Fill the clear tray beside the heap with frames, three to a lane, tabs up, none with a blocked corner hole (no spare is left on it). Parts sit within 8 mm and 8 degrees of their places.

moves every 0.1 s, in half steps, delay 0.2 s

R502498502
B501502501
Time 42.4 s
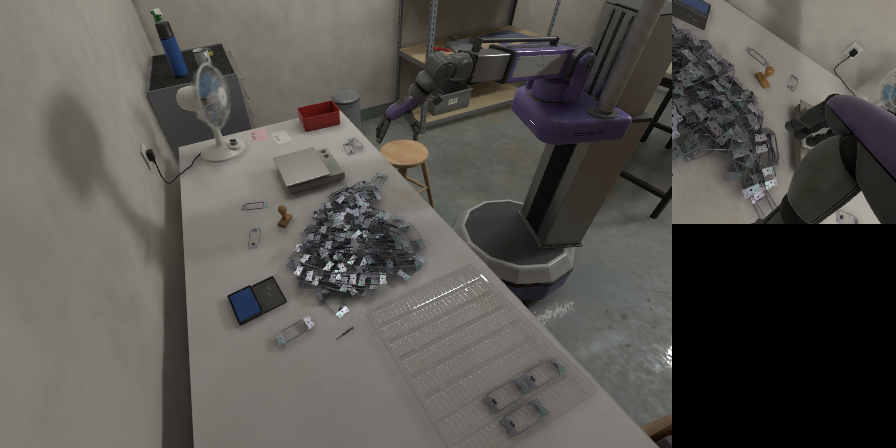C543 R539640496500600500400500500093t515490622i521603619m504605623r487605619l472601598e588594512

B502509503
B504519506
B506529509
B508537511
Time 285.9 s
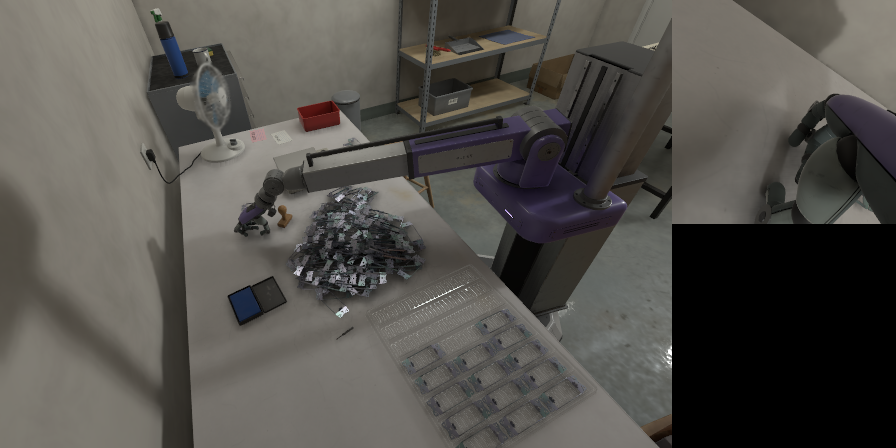C543 R413706464500600497400500492022t517520606i517577605m506536587r491531578l482532570e465652472

R502430500
R502428500
R502446500
R500468502
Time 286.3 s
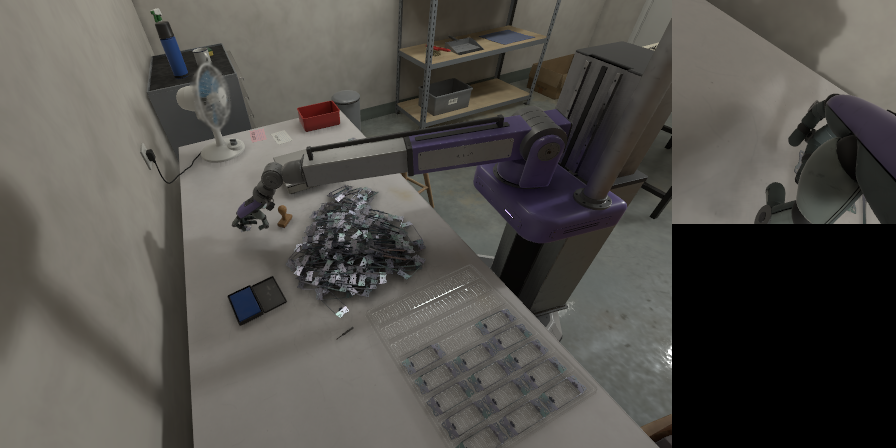C543 R413696464500600497400500492022t517520606i517577605m506536587r491531578l482532570e466642472

hold
hold
R502498500
hold
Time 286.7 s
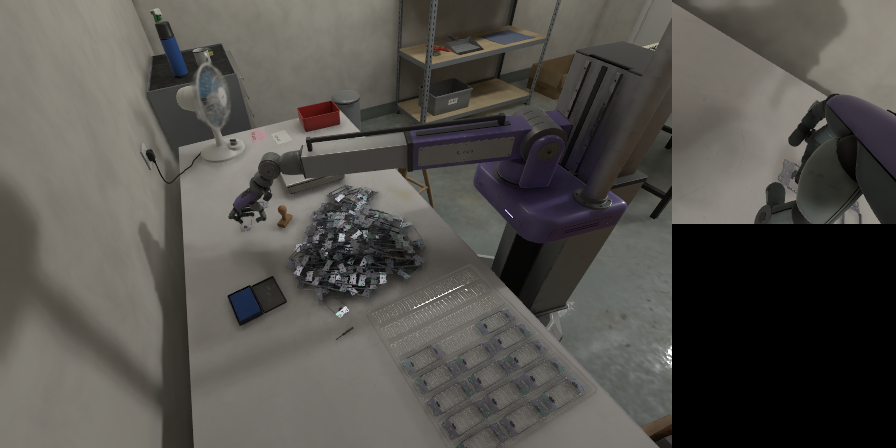C543 R413691464500600497400500492022t517520606i517577605m506536587r491531578l482532570e465639472

B500497500
B501488500
B503474500
B505460501
B507448501
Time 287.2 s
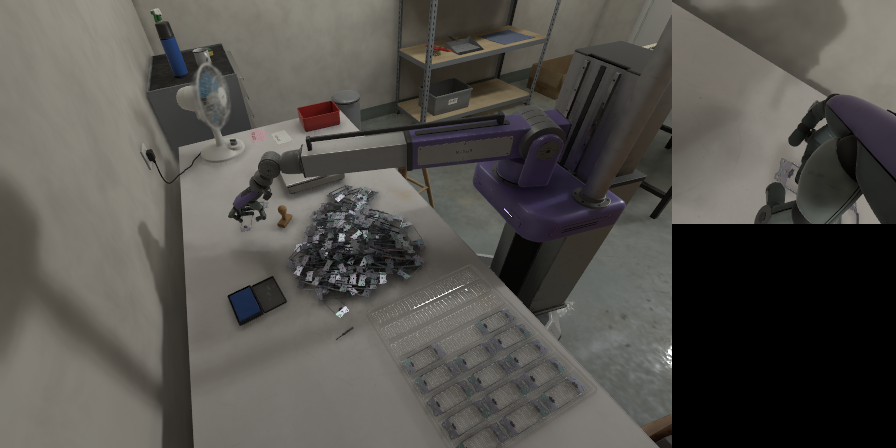C543 R412690468500600497400500492022t517520606i517577605m506536587r491531578l482532570e464639476

B508441501
B508436501
B508436501
B508437501
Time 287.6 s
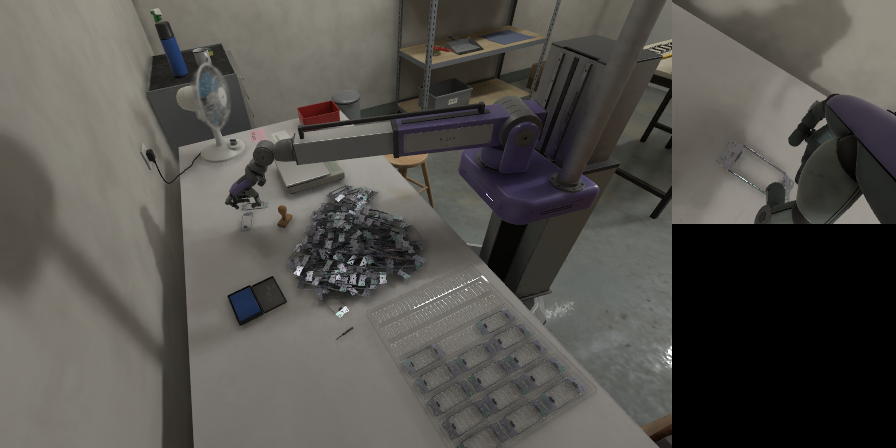C543 R403691490500600497400500492022t517520606i517577605m506536587r491531578l482532570e456639497

B507443501
B506451501
B505463501
B503477500
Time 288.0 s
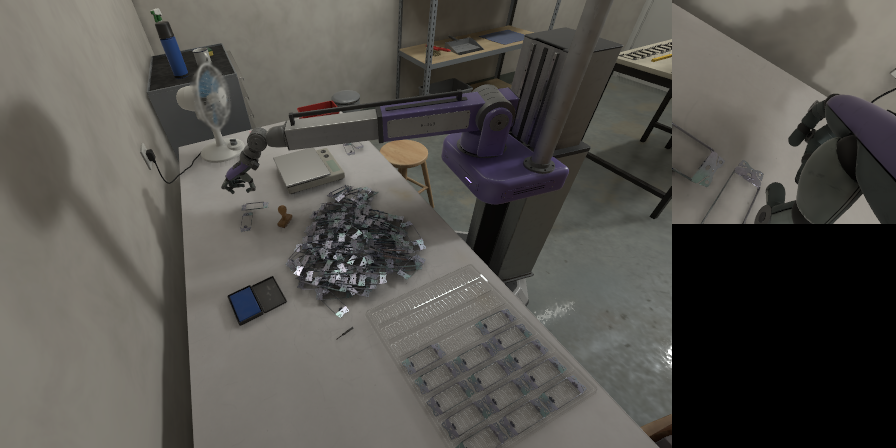C543 R395691512500600497400500492022t517520606i517577605m506536587r491531578l482532570e448639519

B501490500
hold
hold
hold
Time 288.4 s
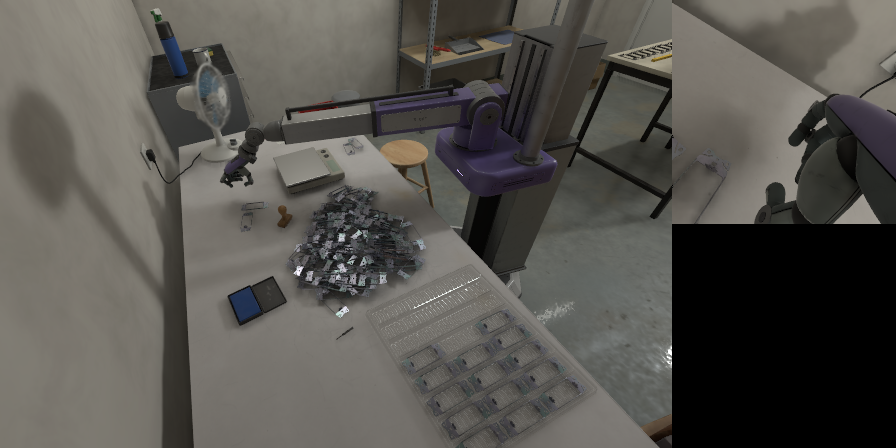C543 R393691517500600497400500492022t517520606i517577605m506536587r491531578l482532570e445639525

hold
R512496490495500493500
R523494478491500484500
R540492464483498472500
R548492455481496465500
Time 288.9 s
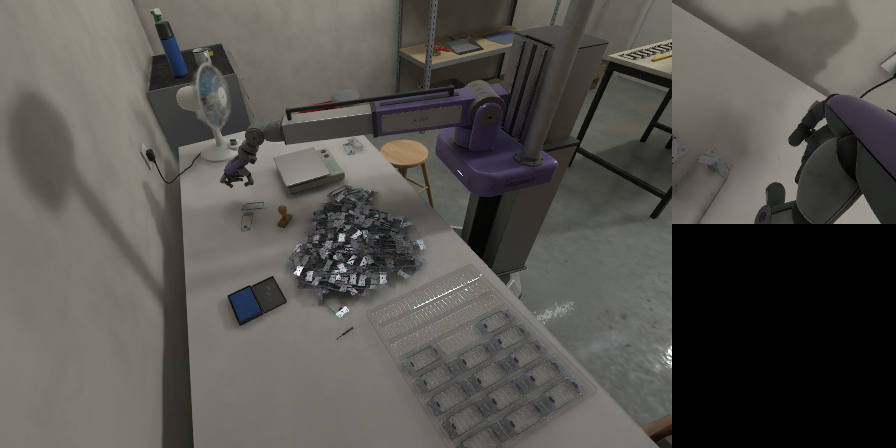C543 R393691517501600496400501492022t517520606i517577605m506536587r491531578l482532570e445639525

R547492459480496467500
R538494467485498474500
R522496484491498484500
hold
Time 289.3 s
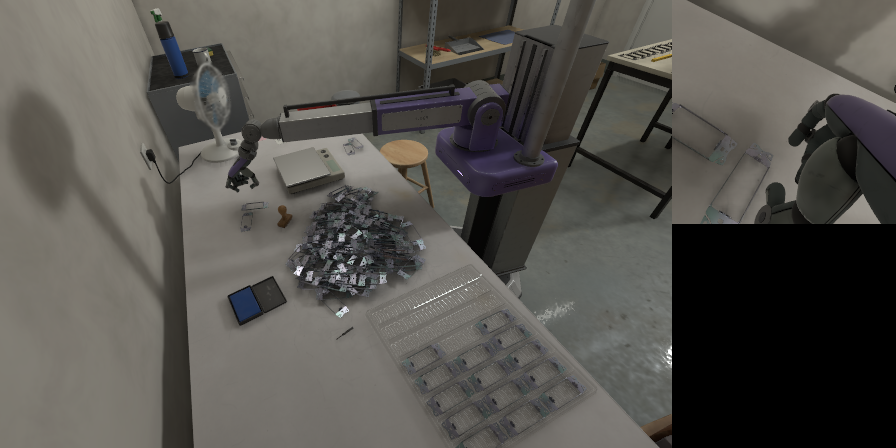C543 R402689508521597485402519489022t517520606i517577605m506536587r491531578l482532570e444635523

R502498500
hold
hold
hold
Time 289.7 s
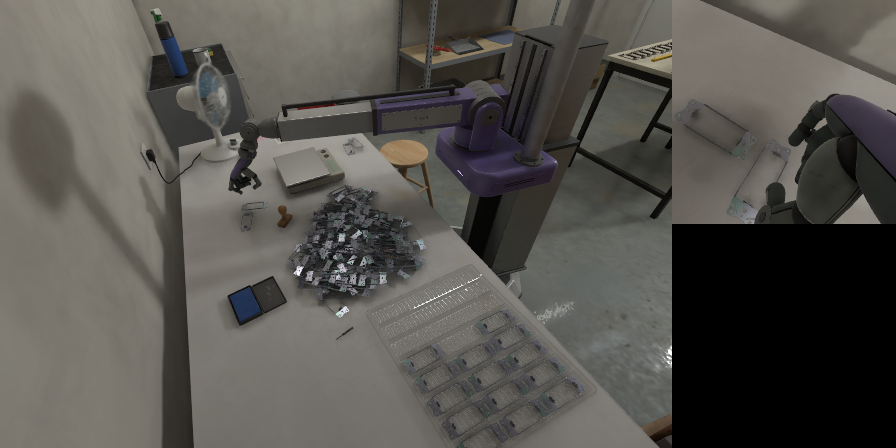C543 R405689506527594482404525487022t517520606i517577605m506536587r491531578l482532570e443635523

R497506485505502507500
R495514466509504514500
R493530435515504526500
R493540417519502535500
R497548416517500534500
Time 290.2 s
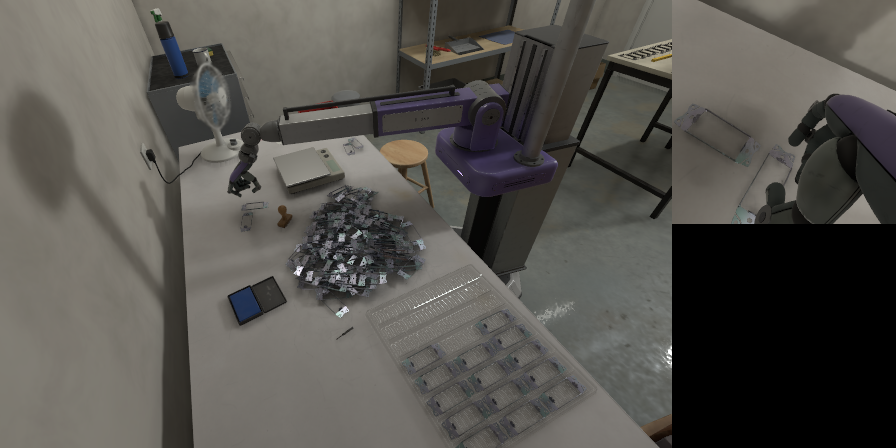C543 R403692500519597486402518490022t517520606i517577605m506536587r491531578l482532570e446638515

R500548431513500527500
R502546460508500518500
R502540482
R501530496
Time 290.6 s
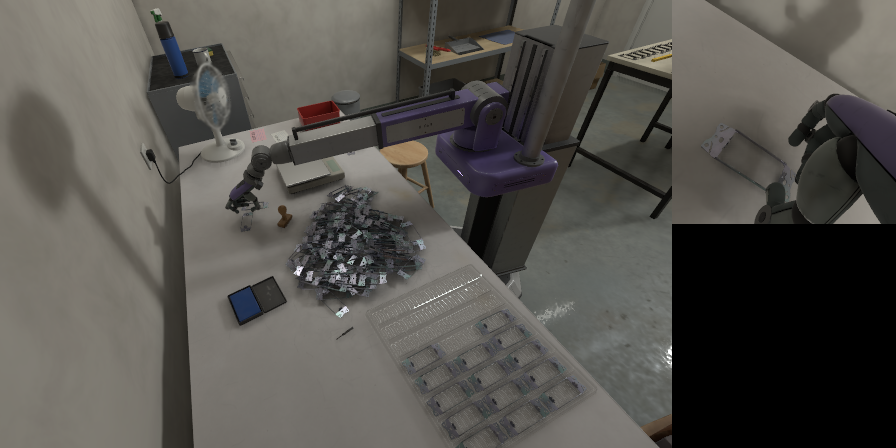C543 R402702487502600496400501491022t517520606i517577605m506536587r491531578l482532570e453649499

R502520500
R502510502
hold
hold
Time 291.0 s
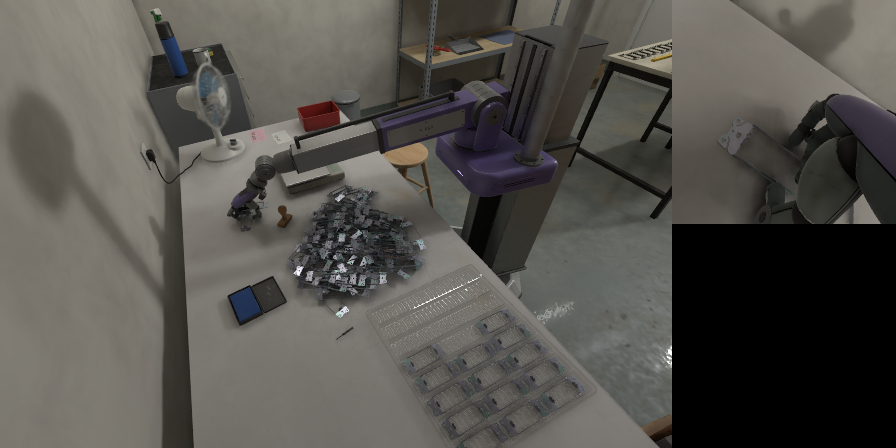C543 R402707487500600497400500491022t517520606i517577605m506536587r491531578l482532570e454653498

hold
Rt500503499i500497500
R502496500t501506498i501493500
Rt501509499i501490500
Rt500510499i501490499
Rt500501499i500499499m500500499r500500499
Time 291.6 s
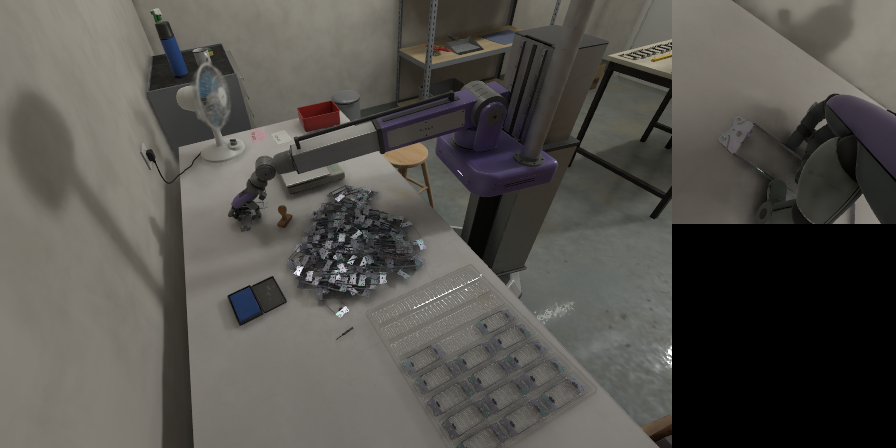C543 R402707487500600497400500491015t517524604i517571605m506536587r491531578l482532570e454653498

Rt500503498i500498498m500499497r500499496l501500497
Rt500504498i500497498m500498496l501499496
Rt500507498i501494498m500498496r500499496
Ri501493498m500498496r500499496l501499496
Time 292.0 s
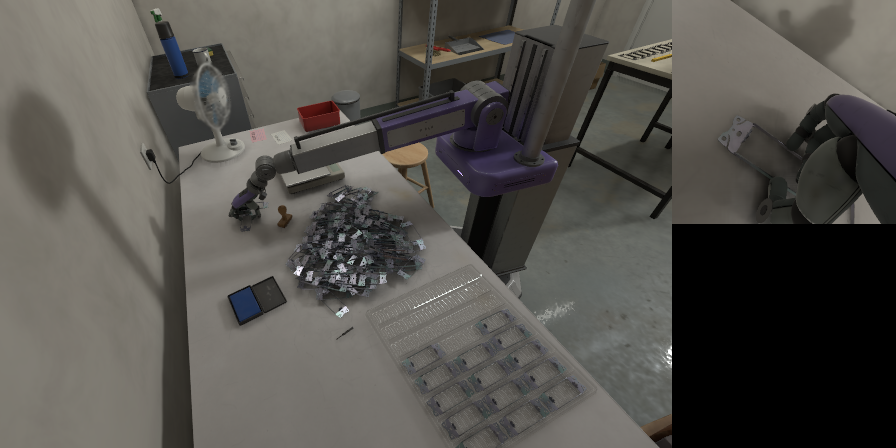C543 R402707487500600497400500491013t517524604i517570604m507535585r492531576l482532568e454653498

Rt500508497i501492498m500498496r500499496l501500496
Rt501509496m500499496r500499496l501500496
R502496502i502491497m500499496r500499496l501500496
R502488502t501509497m500499496r500499496l501500496
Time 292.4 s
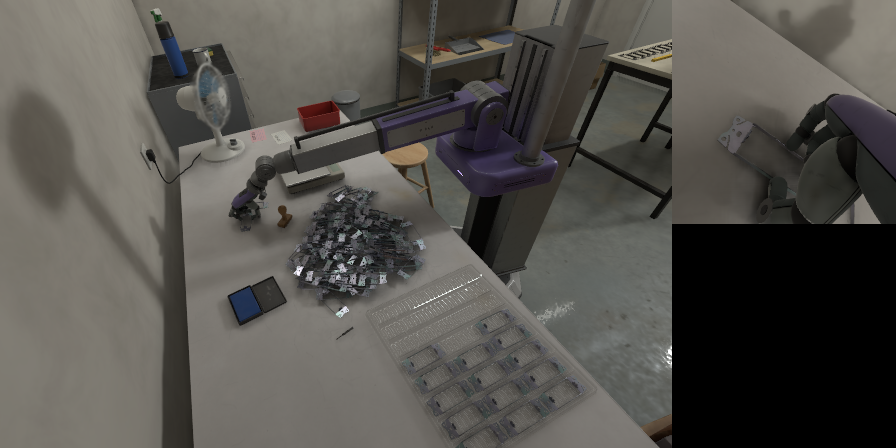C543 R402707487500600497400500491012t517525605i517570605m507533580r492529572l483531563e454653498

R500474502m500499496r500499496
R500450500m500499496r500499496l500500497
R502432500
R502432500i501491496m500500497r500500497
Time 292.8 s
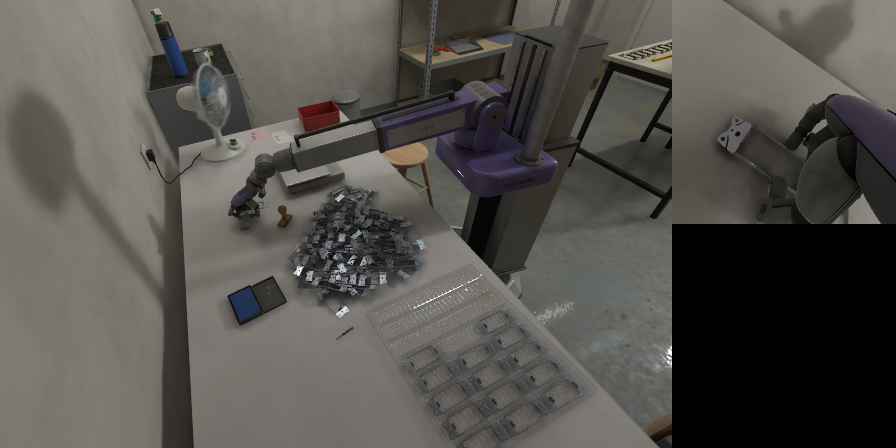C543 R402702487500600497400500491011t518525604i518570605m507532575r492528567l483531558e454649498

R502446502
R502468502
Rm500501498r500501498
R502496500
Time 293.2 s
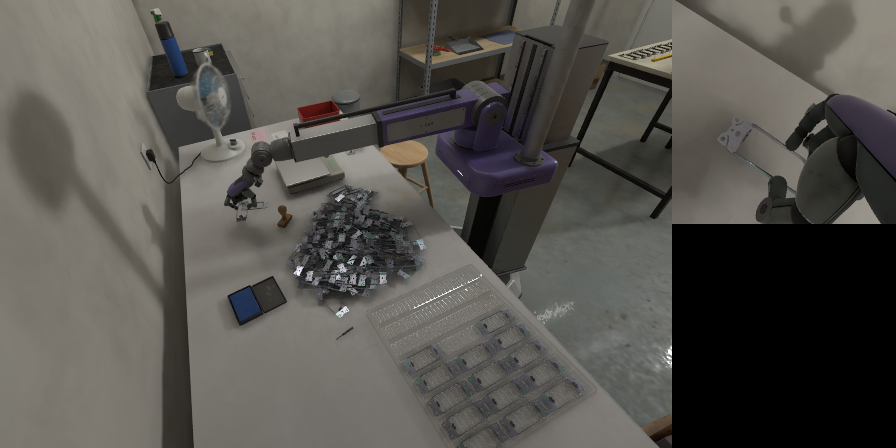C543 R402692487500600497400500491011t518525604i518570605m507532572r492528565l483531557e454640499

hold
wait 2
R507496485500496500500t500509497i501490496r500500498
R516492464500490500500t500510496i501489495
R529488430502482502500
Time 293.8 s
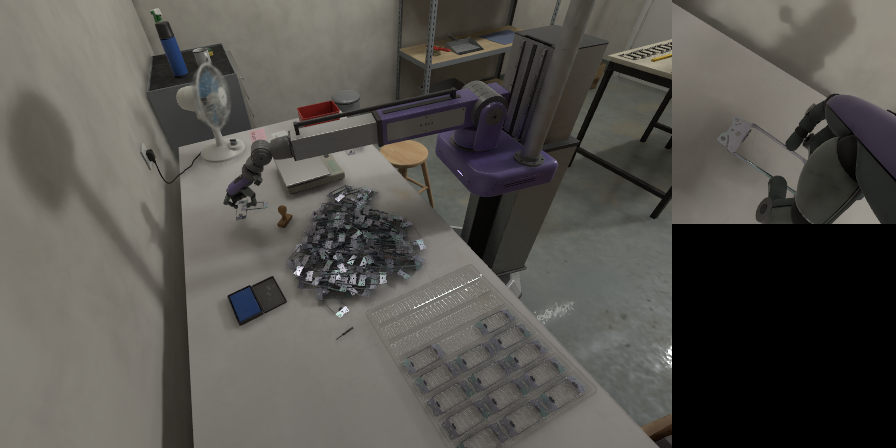C543 R402692486500600497400500491012t518525604i518570605m507532570r492529564l483531557e454640498

R541486404504476503500
R551486386503470505500
R556486379503468505500
R562484378503466505500
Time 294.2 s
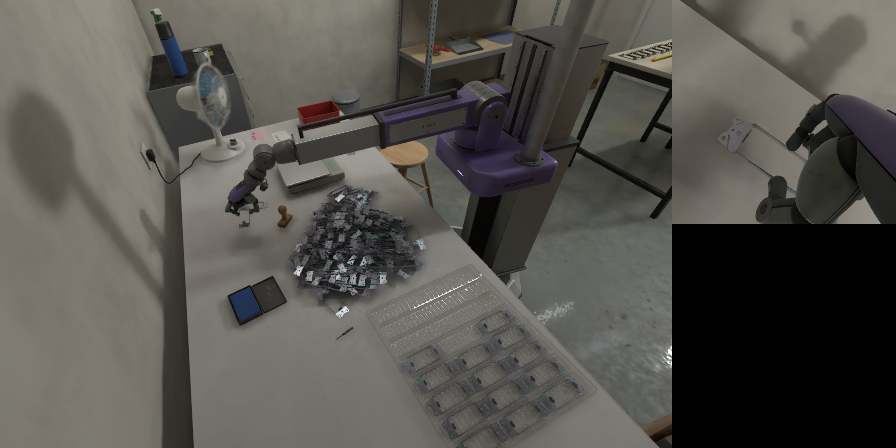C543 R409690469499600499403499476012t518525604i517570605m507532570r492529564l483531556e460639486

R566484379504466503500
R569486384504466503500
R573488385503466505500
R576490389501466504500
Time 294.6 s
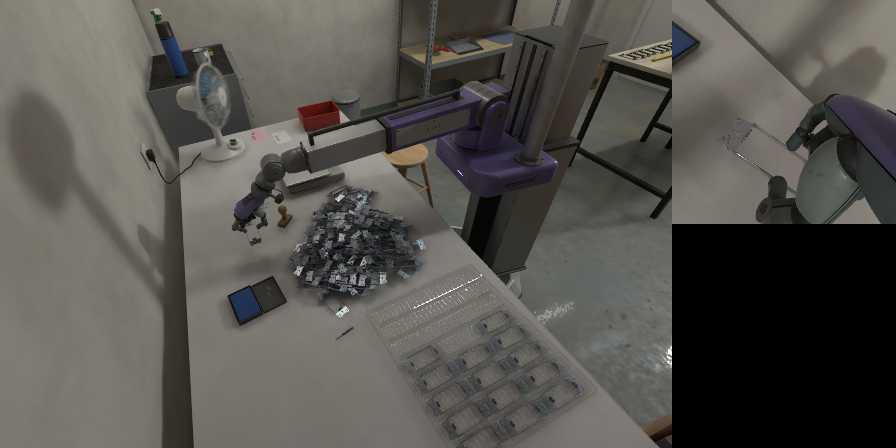C543 R419688449497600501409497458012t518525604i517570605m507532570r492529564l483531556e467637474

R580490392501466504500
R585492395501466504500
R589492396503466505500
R592494401503466505500
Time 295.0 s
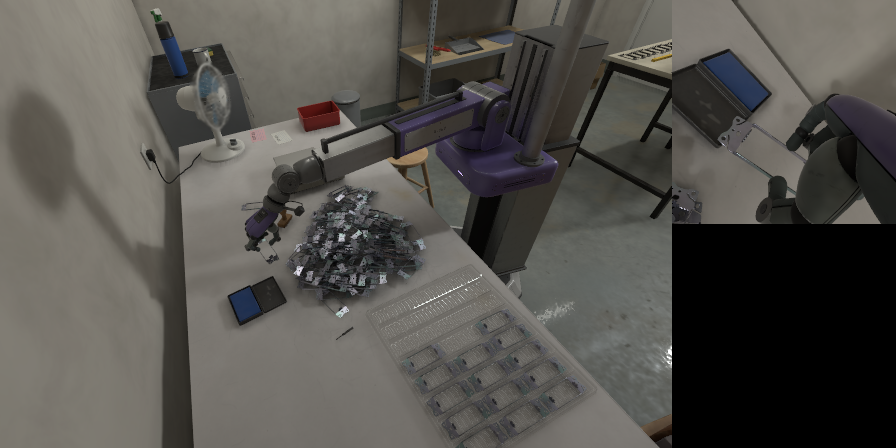C543 R435686424492600502423496436012t518525604i517570605m507532570r492529564l483531556e481636456

R596494404503466505500
R599496408501466504500
R601496411501464504500
R606498414501464504500
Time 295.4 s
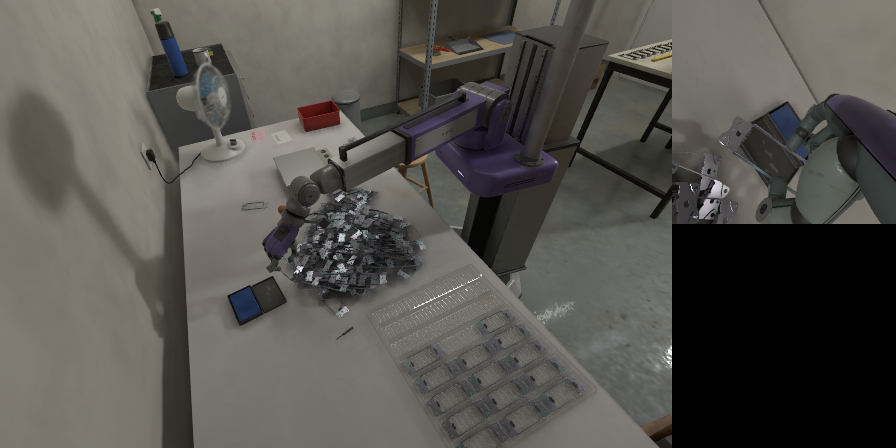C543 R453685405488599503440495421012t518525604i517570605m507532570r492529564l483531556e494636443

R607500420501466504500
R610502423501466504500
R611502427501464506500
R617504431501464506500
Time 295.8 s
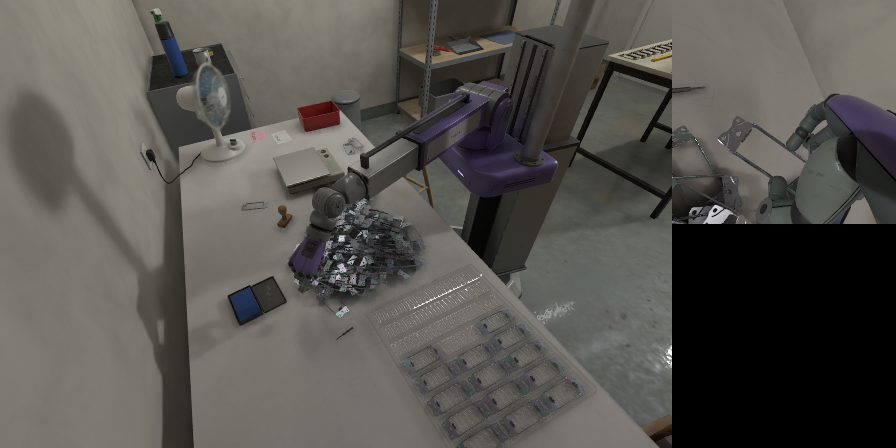C543 R473686388484599501460495409012t518525604i517570605m507532570r492529564l483531556e508636432

R620504435501464506500
R621506440501466504500
R622508444501464504500
R625510449501464504500
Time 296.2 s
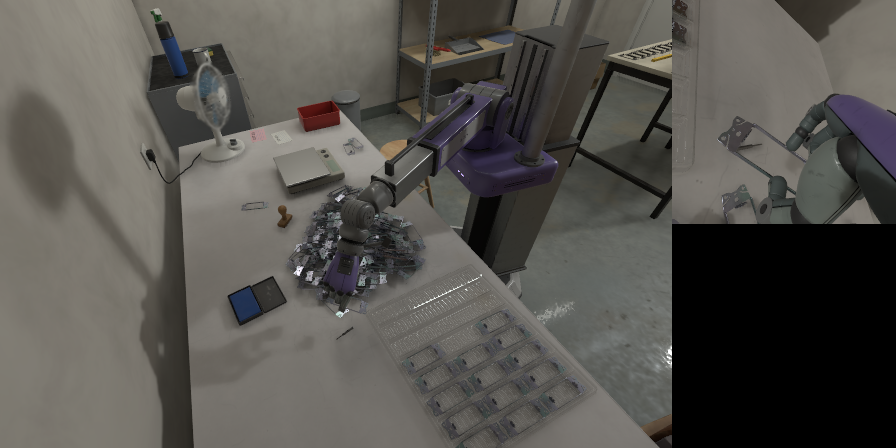C543 R496687375479598498483494402012t518525604i517570605m507532570r492529564l483531556e524637423

R626510453501464506500
R629512458501464506500
R630514464499464504500
R629516470499464504500
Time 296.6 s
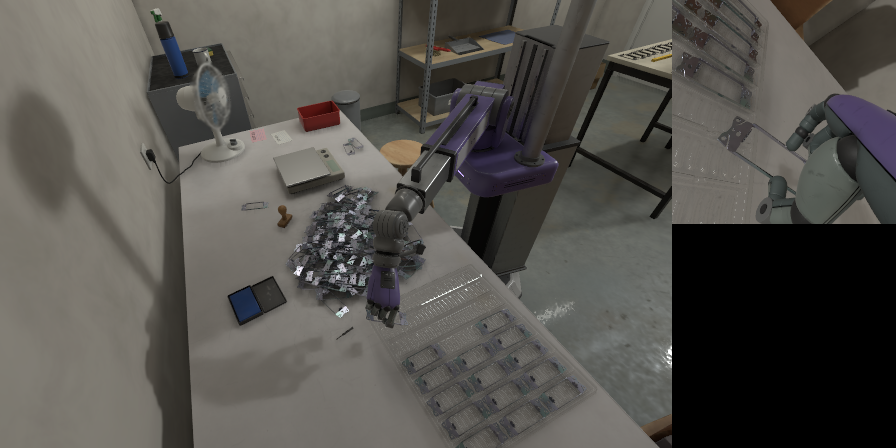C543 R520689365476597494507496400012t518525604i517570605m507532570r492529564l483531556e541639417

R630516474499464504500
R629516480499466504500
R617516486499468504500
R592514491499474504500
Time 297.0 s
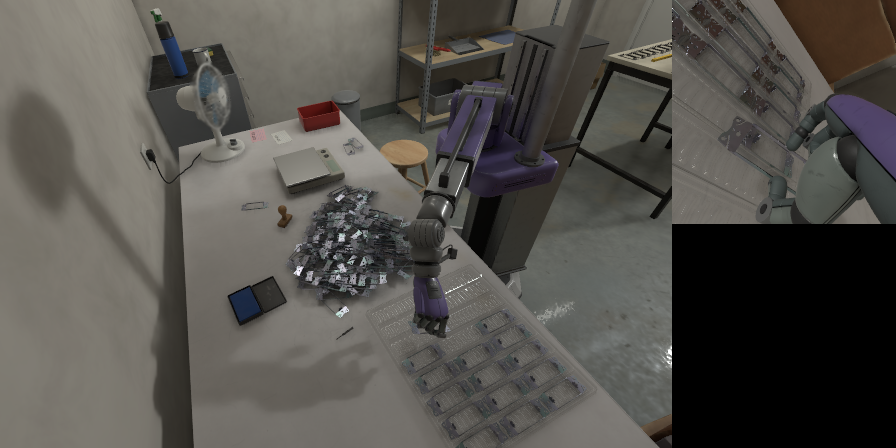C543 R545693359474596488530496405012t518525604i517570605m507532570r492529564l483531556e557642413

R562510495500482502500
R531504498
R512500501
hold
